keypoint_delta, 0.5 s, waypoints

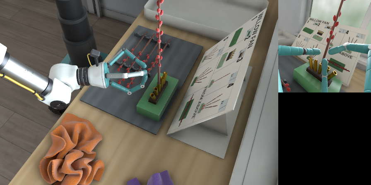R 30 625 533, 100 -5 5, 6 27 -96, 22, tips 0 -17 167, 15 9 167, -15 9 168. Camera 788, -2 81 58, 100 2 0

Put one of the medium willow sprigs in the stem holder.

R499486587497538384464562414t500500500i500501500m500500500
